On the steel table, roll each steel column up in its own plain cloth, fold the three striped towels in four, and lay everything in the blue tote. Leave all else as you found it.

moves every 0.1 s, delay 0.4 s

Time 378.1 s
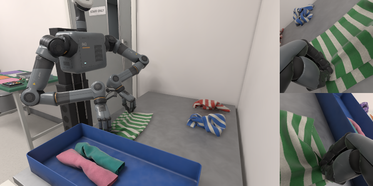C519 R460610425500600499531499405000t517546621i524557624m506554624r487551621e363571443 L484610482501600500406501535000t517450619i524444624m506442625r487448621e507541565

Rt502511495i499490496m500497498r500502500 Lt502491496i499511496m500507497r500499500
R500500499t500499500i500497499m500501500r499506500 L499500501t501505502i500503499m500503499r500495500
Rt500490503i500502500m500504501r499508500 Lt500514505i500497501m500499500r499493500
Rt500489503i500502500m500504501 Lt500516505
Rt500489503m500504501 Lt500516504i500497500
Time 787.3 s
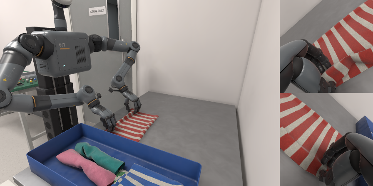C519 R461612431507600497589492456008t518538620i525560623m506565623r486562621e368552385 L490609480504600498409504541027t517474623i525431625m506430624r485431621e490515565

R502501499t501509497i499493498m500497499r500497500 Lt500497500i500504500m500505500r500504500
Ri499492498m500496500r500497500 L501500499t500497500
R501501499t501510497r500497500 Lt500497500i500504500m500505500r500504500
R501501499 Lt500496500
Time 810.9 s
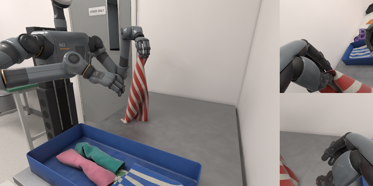C519 R478553424539575554585494448034t516522624i526572625m506572625r485572621e356530374 L506518473511591461477541589000t517458622i524444624m506441624r487447621e467563538

R504494507508499497500 L501478499499512500500e520476510
R505494508508499498500 L501478500500511500500e518475510
R505494509508499497500 L501479501500511500500e516475509
R505495509508499497500 L500480500499511500500e514476509
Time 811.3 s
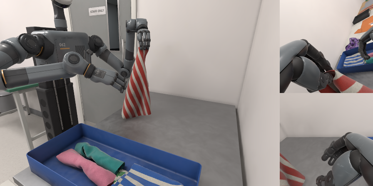C519 R479550428541566563586496449034t516522624i526572625m506572625r485572621e356532374 L507507473503591460493540591000t517458622i524444624m506441624r487447621e478552543

R504497507507500498500 L500483500499510500500e511480507
R502498504504500499500 L500491500500506500500e506488504
hold
L500500500
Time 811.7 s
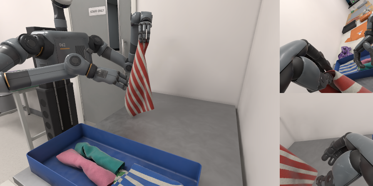C519 R482547432542556571586499450034t516522624i526572625m506572625r485572621e357536376 L507498473497591460509541591000t517458622i524444624m506441624r487447621e485541547

hold
hold
hold
hold
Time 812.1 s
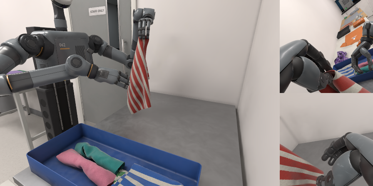C519 R482547433543553573586500450034t516522624i526572625m506572625r485572621e358537376 L507496473494591460514540590000t517458622i524444624m506441624r487447621e487538548

hold
hold
hold
hold
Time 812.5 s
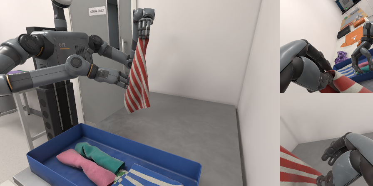C519 R482547433543553573586500450034t516522624i526572625m506572625r485572621e358537376 L507496473494591460513541590000t517458622i524444624m506441624r487447621e487538548

hold
hold
hold
hold
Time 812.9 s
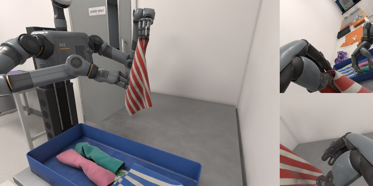C519 R482547433543553573586500450034t516522624i526572625m506572625r485572621e358537376 L507496473494591460513541590000t517458622i524444624m506441624r487447621e487538548

hold
hold
hold
hold
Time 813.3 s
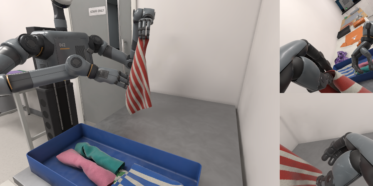C519 R482547433543553573586500450034t516522624i526572625m506572625r485572621e358537376 L507496473494591460513541590000t517458622i524444624m506441624r487447621e487538548

hold
hold
hold
hold
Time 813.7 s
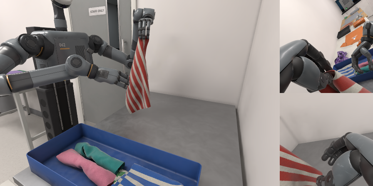C519 R482547433543553573586500450034t516522624i526572625m506572625r485572621e358537376 L507496473494591460513541590000t517458622i524444624m506441624r487447621e487538548

hold
hold
hold
hold
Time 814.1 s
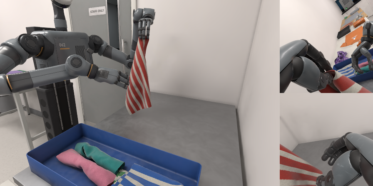C519 R482547433543553573586500450034t516522624i526572625m506572625r485572621e358537376 L507496473494591460513541590000t517458622i524444624m506441624r487447621e487538548

hold
hold
hold
hold
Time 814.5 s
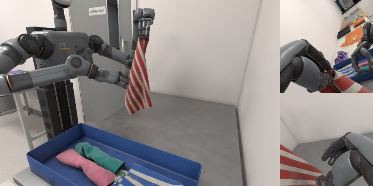C519 R482547433543553573586500450034t516522624i526572625m506572625r485572621e358537376 L507496473494591460513541590000t517458622i524444624m506441624r487447621e487538548

hold
hold
hold
hold
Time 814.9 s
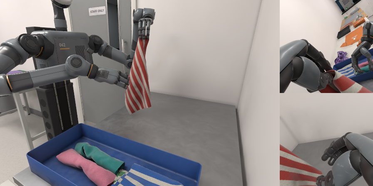C519 R482547433543553573586500450034t516522624i526572625m506572625r485572621e358537376 L507496473494591460513541590000t517458622i524444624m506441624r487447621e487538548

hold
hold
hold
hold
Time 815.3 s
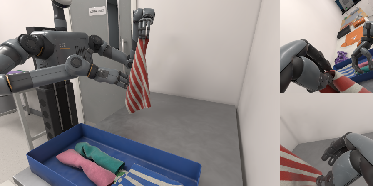C519 R482547433543553573586500450034t516522624i526572625m506572625r485572621e358537376 L507496473494591460513541590000t517458622i524444624m506441624r487447621e487538548

hold
hold
hold
hold
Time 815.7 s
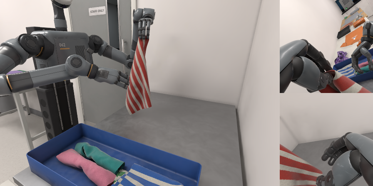C519 R482547433543553573586500450034t516522624i526572625m506572625r485572621e358537376 L507496473494591460513541590000t517458622i524444624m506441624r487447621e487538548

hold
hold
hold
hold
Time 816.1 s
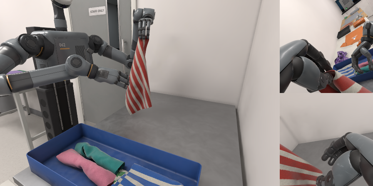C519 R482547433543553573586500450034t516522624i526572625m506572625r485572621e358537376 L507496473494591460513541590000t517458622i524444624m506441624r487447621e487538548

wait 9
R500500498 L500500500500496500500
R499500497 L500500500500492500500
R499500496 L499499500500491500500
R499501496 L499499500500491500500
R499501496 L500500500500491500500
R499501497 L500500500499491500500
R499500497 L500500500500491500500
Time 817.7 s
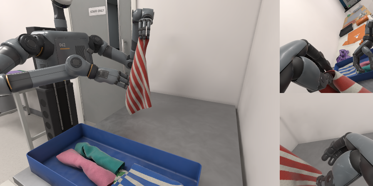C519 R482547432543553573586500450034t516522624i526572625m506572625r485572621e358537376 L507496473497591460508540591000t517458622i524444624m506441624r487447621e486539549

R499500497 L500500500500491500500
R499500497 L500499500500491500500
R499501497 L500500500500490500500
R500501497 L500500499500488500500
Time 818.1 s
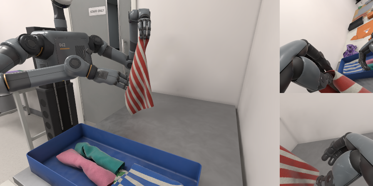C519 R482547430543553573586500450034t516522624i526572625m506572625r485572621e356535375 L507496473503591459494541591000t517458622i524444624m506441624r487447621e485540552

R500500497 L499500499500486500500
R499500497 L499499500500485500500
R499501497 L499500500500485500500
R499501497 L500500500500484500500
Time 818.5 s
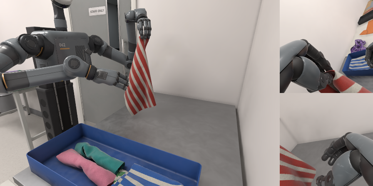C519 R481547429543553573586500450034t516522624i526572625m506572625r485572621e355534375 L508496473509591460480541589000t517458622i524444624m506441624r487447621e485540555

L500500499500484500500
R499501498 L500500499500485500500
R499501497 L499500499500485500500
R499501497 L499499500500485500500
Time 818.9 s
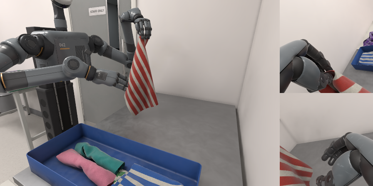C519 R481548428543553573586500450034t516522624i526572625m506572625r485572621e355533375 L508496473517591463461540583000t517458622i524444624m506441624r487447621e485538558

R499502498 L499499500501485500500
R500502498 L500500499501485500500
R500501498 L500500499500485500500
R500501498 L500500499500485500500
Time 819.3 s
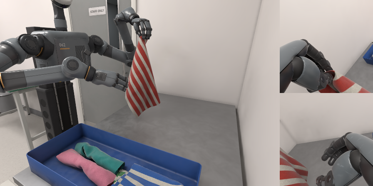C519 R481548427543553573586500450034t516522624i526572625m506572625r485572621e354533375 L508496473524591468445540573000t517458622i524444624m506441624r487447621e486536559

L500500499500484500500
R499501499 L500500499501484500500
R499501499 L500500499501485500500
R500501499 L500499499500485500500e507482491
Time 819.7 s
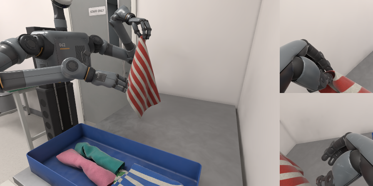C519 R481549426543553573586500450034t516522624i526572625m506572625r485572621e354532375 L508496473531592475428540556000t517458622i524444624m506441624r487447621e489528557

L500499499500485500500e507478495
R501500500501500499500 L500500498500486501500e506466505
R501500500 L500500498500487501500e503453512
R500501500501501499500e500500501 L500499499500487501500e500447513
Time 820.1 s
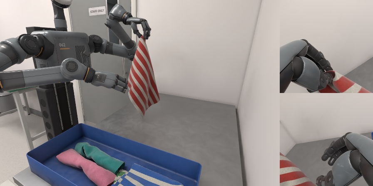C519 R481549425543553573586500450034t516522624i526572625m506572625r485572621e353532375 L509496472536592483418540541000t517458622i524444624m506441624r487447621e491523554

R500501500501501499500e499503502 L500499500500486501500e497447509
L501500500500486500500e494449505
R501500499501501499500 L501499499500487500500e492452502
R502501500 L501499499500487501500e490454497
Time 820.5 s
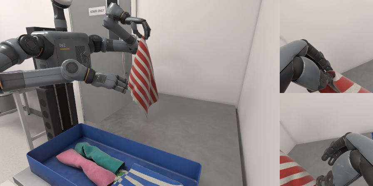C519 R481549425543552573586500449034t516522624i526572625m506572625r485572621e353532375 L509496472538592492410539520000t517458622i524444624m506441624r487447621e494503557

R502501500502501500500 L501500499500486501500e489456493
R501501500 L501499499500486501500e487458491
R500501500501500499500 L501499499499487501500e486462489
R501501501501501499500 L500499498499487500500e486465487
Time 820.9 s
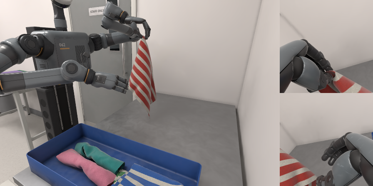C519 R481550425545551574585499448034t516522624i526572625m506572625r485572621e353535376 L509496472539592500408539500000t517458622i524444624m506441624r487447621e490482557

R501500501501501499500 L500499499500486500500e486468484
R501500501501501499500 L500499500500486500500e485471483
L500500499500487500500e486474483
R500501501501500500500 L500500499500490500500e489481486
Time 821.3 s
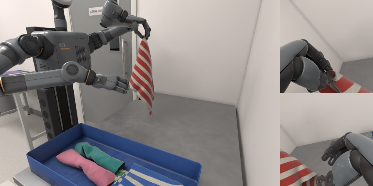C519 R482550425546549574585500448034t516522624i526572625m506572625r485572621e353536376 L510496472537593507409538483000t517458622i524444624m506441624r487447621e486469554

R500500502 L500499499500492501500e491487489
R501500502 L500499500500494501500e492490491
R501500502 L500499500500494500500e493491491
R501500502 L500500500500494500500e494491491
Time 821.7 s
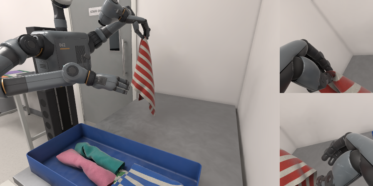C519 R482550425547547574584500447034t516522624i526572625m506572625r485572621e353538378 L510496472535592515415538463000t517458622i524444624m506441624r487447621e479454546

R501500502 L500500500500494500500r500501500e493491490
R501500502 L500500499500493500500
R501500503 L500500499500493500500e493493490
R502499503 L500500500500494500500e491491491
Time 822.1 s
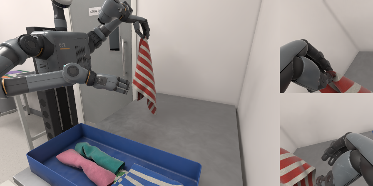C519 R483550426547547575585500447034t516522624i526572625m506572625r485572621e354539378 L510496472533593518419538454000t517458622i524444624m506442624r487447621e476450542

R501499503 L500499500500494499500
hold
L500500500500499500500
hold
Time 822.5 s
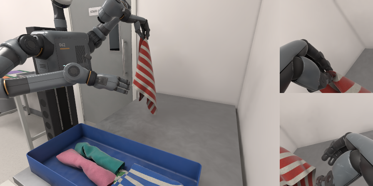C519 R483551427547547575585500447034t516522624i526572625m506572625r485572621e355540378 L510496472531593522424537447000t517458622i524444624m506442624r487448621e473447538

hold
R500500500
hold
hold
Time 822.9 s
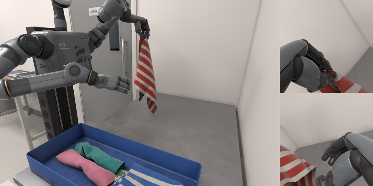C519 R483550428547547575585500447034t516522624i526572625m506572625r485572621e355540378 L510496472530592523427538443000t517458622i524444624m506442624r487448621e473446536

hold
hold
hold
hold
hold
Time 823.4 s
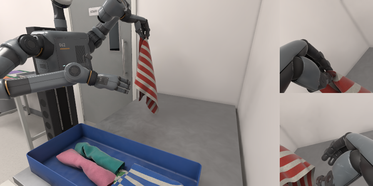C519 R483550428547547575585500447034t516522624i526572625m506572625r485572621e355540378 L510496472530593523427538443000t517458622i524444624m506442624r487448621e473446536

hold
hold
hold
hold
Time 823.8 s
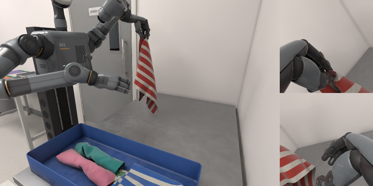C519 R483550428547547575585500447034t516522624i526572625m506572625r485572621e355540378 L510496472530593523427538443000t517458622i524444624m506442624r487448621e473446536

hold
hold
hold
hold
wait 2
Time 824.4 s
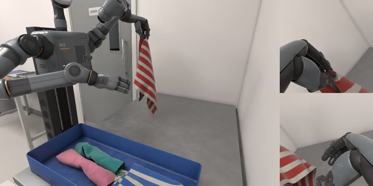C519 R483550428547547575585500447034t516522624i526572625m506572625r485572621e355540378 L510496472530593523427538443000t517458622i524444624m506442624r487448621e473446536

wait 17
L501500500 B499500500
L502500499e498498498 B497500500
L504500498 B495500500
L505499497 B493500500
L507499496 B491500500
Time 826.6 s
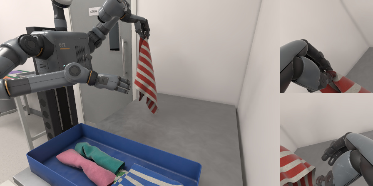C519 R483550428547547575585500447034t516522624i526572625m506572625r485572621e355540378 L510496472530593523427538443000t517458622i524444624m506442624r487448621e473446536

L509499495 B489500500
L511500494 B487500500
L512500493 B486500500
L512499493 B485500500
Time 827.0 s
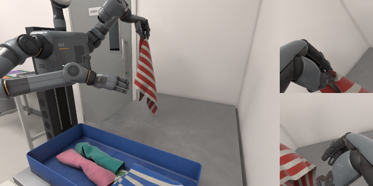C519 R481550429547547575585500447034t516522624i526572625m506572625r485572621e352540380 L510496472530593523427538443000t517458622i524444624m506442624r487448621e470446536

L512500493 B484500500
L513500493 B484500501
L513499493 B485500501
L513500493 B486500500
